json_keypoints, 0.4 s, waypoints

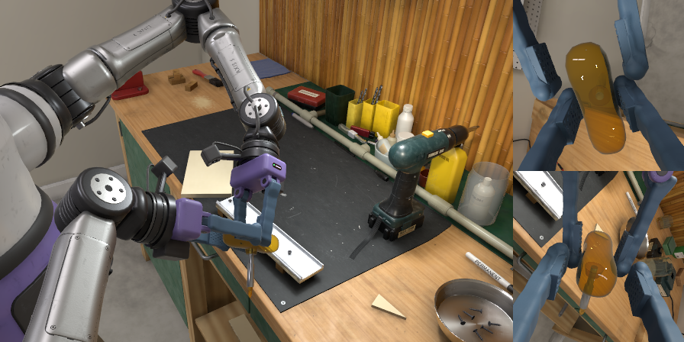R 416 109 1079, 62 56 -56, 77 -26 58, 52. L 434 130 1062, 14 -86 -48, -75 23 -62, 29. Camera 571 -353 1513, -22 81 -55, 97 26 0
{"right": {"points": [341.7, 42.5, 1145.6, 387.8, 118.9, 1057.6, 443.4, 99.8, 1099.9]}, "left": {"points": [416.7, 233.6, 1120.4, 415.3, 135.6, 1046.9, 452.1, 124.4, 1077.6]}}

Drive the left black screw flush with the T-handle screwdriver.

{"right": {"points": [341.7, 41.7, 1145.3, 408.0, 111.2, 1072.7, 423.3, 105.9, 1084.4]}, "left": {"points": [416.7, 233.6, 1120.6, 425.8, 132.4, 1055.9, 441.5, 127.6, 1069.0]}}
